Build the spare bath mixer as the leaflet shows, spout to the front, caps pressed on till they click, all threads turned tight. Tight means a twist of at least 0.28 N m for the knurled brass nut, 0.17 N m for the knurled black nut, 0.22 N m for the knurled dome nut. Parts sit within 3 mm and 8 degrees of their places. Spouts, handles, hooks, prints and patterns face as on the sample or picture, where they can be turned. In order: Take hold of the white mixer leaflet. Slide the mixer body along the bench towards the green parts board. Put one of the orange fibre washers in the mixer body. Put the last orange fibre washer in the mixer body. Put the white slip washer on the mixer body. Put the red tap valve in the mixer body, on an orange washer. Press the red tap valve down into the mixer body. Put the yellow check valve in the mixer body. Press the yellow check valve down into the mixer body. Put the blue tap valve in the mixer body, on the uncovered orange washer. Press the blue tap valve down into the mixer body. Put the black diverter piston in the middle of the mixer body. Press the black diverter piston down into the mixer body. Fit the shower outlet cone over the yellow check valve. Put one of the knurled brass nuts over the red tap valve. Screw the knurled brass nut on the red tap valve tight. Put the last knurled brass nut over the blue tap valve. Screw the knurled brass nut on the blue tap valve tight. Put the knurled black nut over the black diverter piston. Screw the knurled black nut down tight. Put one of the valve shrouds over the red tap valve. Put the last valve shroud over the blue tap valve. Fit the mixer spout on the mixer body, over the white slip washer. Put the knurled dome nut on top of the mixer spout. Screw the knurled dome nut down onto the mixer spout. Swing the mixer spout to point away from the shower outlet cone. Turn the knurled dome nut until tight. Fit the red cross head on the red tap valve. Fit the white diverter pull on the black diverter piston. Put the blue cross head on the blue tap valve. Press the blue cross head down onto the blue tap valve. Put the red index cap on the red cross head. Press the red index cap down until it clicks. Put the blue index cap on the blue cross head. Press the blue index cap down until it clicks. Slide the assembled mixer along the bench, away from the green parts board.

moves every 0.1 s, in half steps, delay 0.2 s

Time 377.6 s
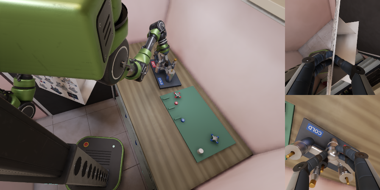C555 R544670443500600500422500562020t500481644i512515646m488520647e499627374 L369650401471596498536513592000t500507644i512494646m488493646e367651322

Rt500499500i500501500m500501500
Rt500498500i500502500m500502500
Rt500498500i500503500m500504500
Rt500497500i500504500m500504500
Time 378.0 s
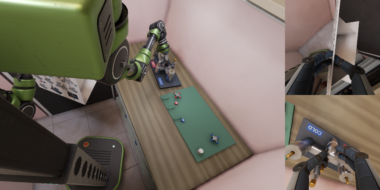C555 R544670443500600500422500563024t500478645i512517646m488521647e499627374 L369650401471596497536513592000t500507644i512494646m488493646e367651322

Rt500495500i500508500m500504500
R498498496
Rt500498500
R498498496500498500500t500497500i500505500m500504499
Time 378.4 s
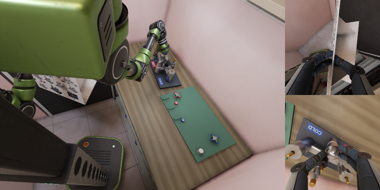C555 R544670443501600500422500563034t500474645i512523646m488525647e499627374 L369650401471596497536513592000t500507644i512494646m488493646e367651322

R497498500500488500500t500491500i500510500m500510499
R499498504500478500500m500509500
R499496509500466500500
R496496512500458500500t500497500i500504500m500503500
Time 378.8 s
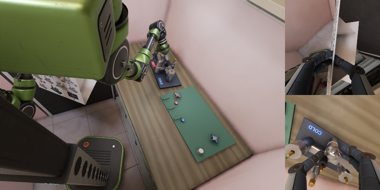C555 R543670443500600500420500560047t500467645i512531647m488532646e499627374 L369650401471596497536513592000t500507644i512494646m488493646e367651322

R492494514500454500500t500490500i500510500m500510500
R489496515500452500500t500487500i500513500m500513500
R485496514500450500500
R482498514501450498500t500498500i500502500m500502500
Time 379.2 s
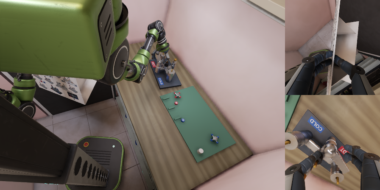C555 R543669446500600500408500540064t500459645i512540647m488540647e498629373 L369650401471596497536513592000t500507644i512494646m488493646e367651322

R481498513503450500500t500493500i500507500m500507500
R478498514503450500500t500486500i500514500m500514500
R478498514500450500500
R475500514500452500500t500498500i500502500m500502500
